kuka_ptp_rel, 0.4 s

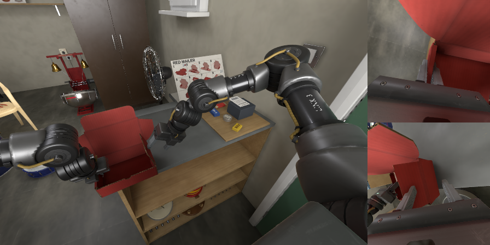R joints 108 38 -118 115 -36 -5 -8, 549 -130 964, 30 48 -82, -3 -86 -51, 66. L joints 96 16 -109 104 -69 -27 -5, 585 114 892, 47 -2 -88, -2 -100 1, 9. Torso joints 708. Base. Camera 127 -37 1417, 71 -35 -62, -44 -90 0

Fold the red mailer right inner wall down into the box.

R: PTP_REL {A1 -3.06, A2 -6.59, A3 0.05, A4 -3.49, A5 1.86, A6 -4.98, A7 2.05}
R: GRIP(61.9)
L: PTP_REL {A1 0.11, A2 0.15, A3 0.07, A4 0.09, A5 -0.01, A6 0.11, A7 -0.05}
L: GRIP(4.2)
SET_torso({t1 -1.3})
